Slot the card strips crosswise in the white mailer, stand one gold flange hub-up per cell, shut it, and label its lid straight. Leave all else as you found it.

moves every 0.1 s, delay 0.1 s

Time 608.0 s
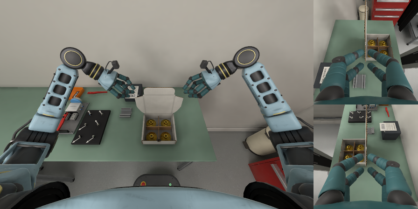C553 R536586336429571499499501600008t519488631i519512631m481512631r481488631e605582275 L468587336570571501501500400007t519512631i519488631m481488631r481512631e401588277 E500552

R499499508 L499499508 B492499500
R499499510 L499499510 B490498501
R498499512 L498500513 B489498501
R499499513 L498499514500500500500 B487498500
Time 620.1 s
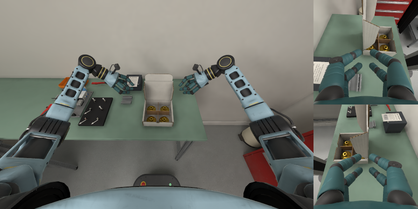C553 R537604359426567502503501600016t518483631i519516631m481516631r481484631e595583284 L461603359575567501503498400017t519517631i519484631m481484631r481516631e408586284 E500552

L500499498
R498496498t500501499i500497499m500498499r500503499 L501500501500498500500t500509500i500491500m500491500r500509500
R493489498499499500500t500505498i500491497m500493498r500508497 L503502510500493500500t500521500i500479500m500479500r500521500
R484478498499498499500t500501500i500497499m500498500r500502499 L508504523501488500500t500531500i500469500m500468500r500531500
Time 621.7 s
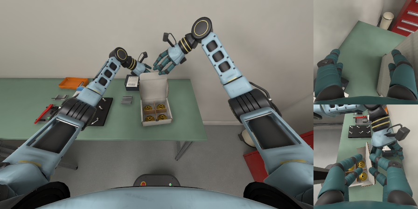C553 R501573361428570502502500600014t518485631i519516631m481515631r481485631e574568299 L492601384568568527539498408112t519566631i519434631m481434631r481566631e431577297 E500552

hold
R498499499t500501500i500497499m500497499r500502500 L500499498
R494500502500497500500t500506498i500490496m500489496r500510497
R488501506499493500500t500501500i500497499m500497499r500502499
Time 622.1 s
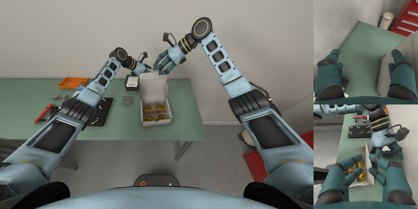C553 R500573362428569500500500600006t518488630i519510629m481510630r481489630e574568300 L492601384568568527539498408112t519566631i519434631m481434631r481566631e431578297 E500552

R480503510498488500500t500507498i500489496m500489496r500511496
R478510510498487500500t500498501i500504502m500504502r500497502
R484521505i500504502
R493529499504497500500
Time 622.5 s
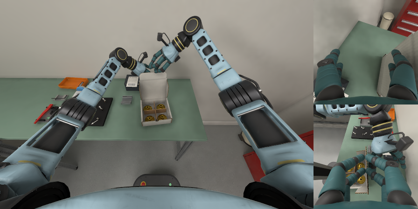C553 R494578365429569489487502599007t518488630i519511630m481511630r481489631e563562302 L492601384568568527539498408112t519566631i519434631m481434631r481566631e432578297 E500552

R500529492514500502500r500497501
R504522486526500504500e541543484
R505514480537500505500
R504509476545500506500
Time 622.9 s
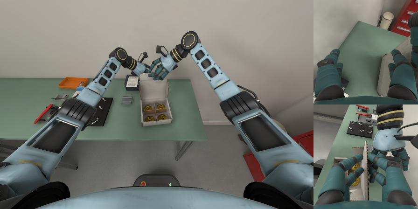C553 R495585362427567508488476596010t518487631i519513631m481513631r481487631e574575297 L492601384568568527539498408112t519566631i519434631m481434631r481566631e431578297 E500552

R503507474549499507500
R502508474550499507500
R502510476551499507500
R502513478551499507500
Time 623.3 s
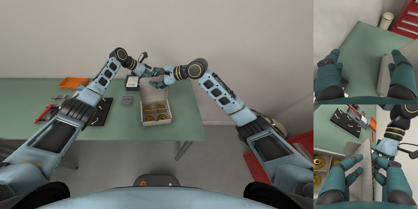C553 R496588355422546543492425566014t518487631i519518632m481513631r481485631e590591282 L492601384568568527539498408112t519566631i519434631m481434631r481566631e431578297 E500552

R501515480551499507500i500494498
R500516482552499506500i500491498r500503499
R500518485552500506500i500489497
R501518488550500506500i500488497r500504499
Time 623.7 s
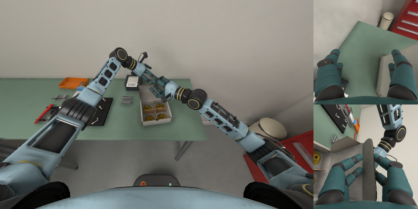C553 R496592349419501559500400502015t518487631i519518633m481513631r481485631e597599267 L492601385568568527539498408112t519566631i519434631m481434631r481566631e431577298 E500552

R502518492546501506500i500488496r500505499
R502516494542501505500i500488496
R501515496539500504500i500488496
R501513496534500504500i500488495
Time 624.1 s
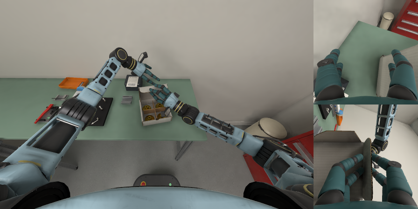C553 R496596347421470553506409459013t518487631i519516632m481513631r481488631e598597269 L492601385568568528539498408112t519566631i519434631m481434631r481566631e431577298 E500552

R501510497528499503500i500488495
R500506499r500501500
R500500502500500499500r500501500
R500493504482501497500r500500501
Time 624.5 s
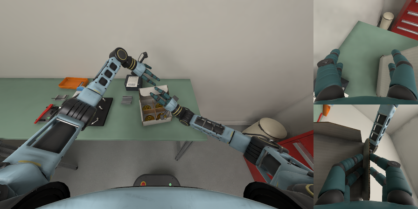C553 R496598346421457544509421440010t518487631i519513631m481513631r481489631e593598272 L492601385568568527539498408112t519566631i519434631m481434631r481566631e431577297 E500552

R500488506466501495500r500499500
R500485507456500494500i500491496r500499500
R499483507451499493500
R498482508449498493500i500494497e492509496
